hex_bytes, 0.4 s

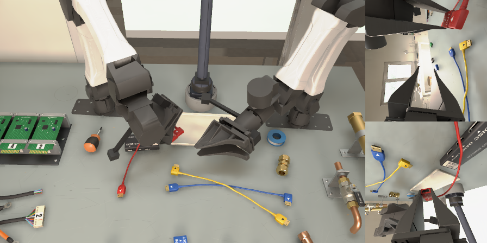R -41 653 538, 52 77 36, -63 7 77, 21. L 45 626 489, -70 23 -68, 24 97 8, 30. Camera 737, 0 74 68, 100 0 0

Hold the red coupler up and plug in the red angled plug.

65787798D66D921518C853A889588079567A7A3993
